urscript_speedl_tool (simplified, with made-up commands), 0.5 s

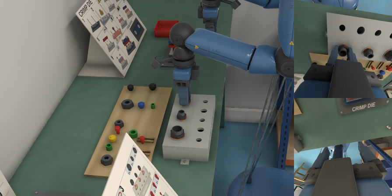R 175 727 1461, 0 100 0, 21 0 98, 94. L 56 796 1179, 0 100 0, -26 0 -97, 31. Base. Camera 857, -5 55 83, 100 8 0

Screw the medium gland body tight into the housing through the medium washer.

right: speedl(in_tool([0.000, 0.000, 0.000, 0.00, 0.00, 0.00]), a=5)
right: rq_move(0)
left: speedl(in_tool([0.000, 0.000, 0.000, 0.00, 0.00, -0.11]), a=5)
left: rq_move(134)
set_base([0.000, 0.000, 0.000])
